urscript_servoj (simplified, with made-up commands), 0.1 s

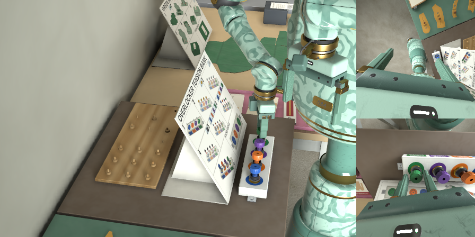R joints -17 62 -63 130 29 -80 -44, 55 -260 75, 0 0 -100, 62 78 0, 38. L joints 115 35 -103 111 -103 102 -139, 389 134 467, 0 0 -100, 0 -100 0, 110. Torso joints 546. Base. Camera 1264 729 1080, -56 -64 -53, -75 66 -1
right: servoj([-0.2973, 1.0763, -1.0996, 2.2718, 0.5099, -1.3944, -0.7614])
right: rq_move(167)
left: servoj([2.0137, 0.6181, -1.8003, 1.9386, -1.7928, 1.7786, -2.4289])
left: rq_move(0)
set_torso([0.546])
set_base([0.000, 0.000, 0.0000])

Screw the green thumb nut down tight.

right: servoj([-0.1818, 1.1032, -1.2355, 2.2732, 0.5036, -1.3800, -1.2380])
set_base([0.000, 0.000, 0.0002])
